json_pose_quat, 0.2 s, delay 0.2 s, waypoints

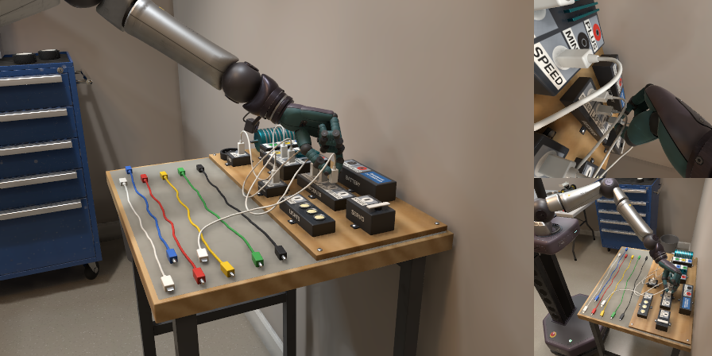R 715 -77 889, 4 -73 -69, 100 0 5, 1, tips 15 35 123, 16 58 125, 7 45 63, -10 43 56, -22 42 51. Base. Camera 265 -842 1190, 36 87 -34, 92 -39 -2
{"arm": {"position": [0.715, -0.077, 0.889], "rotation": [0.297, 0.657, 0.641, -0.262], "gripper": 0.001, "thumb": [0.015, 0.035, 0.123], "index": [0.016, 0.058, 0.125], "middle": [0.007, 0.045, 0.063], "ring": [-0.010, 0.043, 0.056], "little": [-0.022, 0.042, 0.051]}, "base": [0.000, 0.000, 0.000]}

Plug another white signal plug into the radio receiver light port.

{"arm": {"position": [0.715, -0.078, 0.886], "thumb": [0.017, 0.055, 0.116], "index": [0.019, 0.039, 0.117], "middle": [0.006, 0.045, 0.063], "little": [-0.021, 0.041, 0.052]}, "base": [0.000, 0.000, 0.001]}
